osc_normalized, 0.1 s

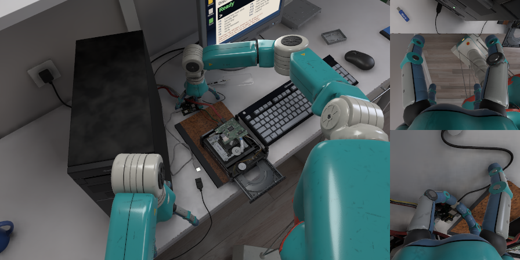R 433 -552 8, -1 3 -100, -42 91 3, 5, tips 0 -6 111, 76 0 121, 0 12 111, -77 0 121. L 417 -46 276, 0 0 -100, 0 -100 0, 126, tips 0 73 123, 73 0 123, 0 -73 123, -73 0 123. Camera 269 138 937, 14 -52 -84, -99 -16 -7

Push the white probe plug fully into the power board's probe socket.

[0.007, 0.002, 0.005, 0.000, 0.000, 0.000, 0.88, 0.000, -0.031, 0.006, 0.026, 0.000, -0.019, 0.000, 0.025, 0.013, -0.052, 0.000, -0.037, 0.000, 0.000, 0.000, 0.000, 0.000, 0.000, -1.00, 0.000, 0.000, 0.000, 0.000, 0.000, 0.000, 0.000, 0.000, 0.000, 0.000, 0.000, 0.000]
